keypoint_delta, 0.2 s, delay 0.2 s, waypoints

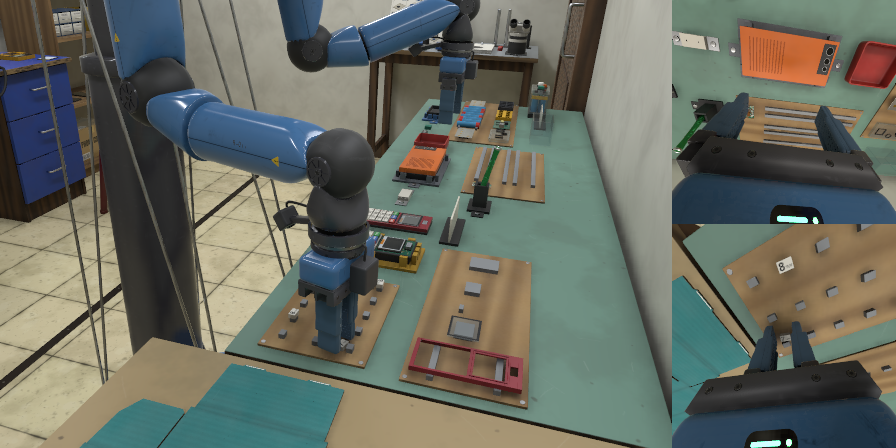R 8 423 584, 0 100 0, 53 0 85, 23. L 257 303 1243, 0 100 0, 36 0 93, 94. Base. Camera 440, 1 42 91, 100 -2 0

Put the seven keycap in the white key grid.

R500500500506499512493499490 L500500500 B500500500
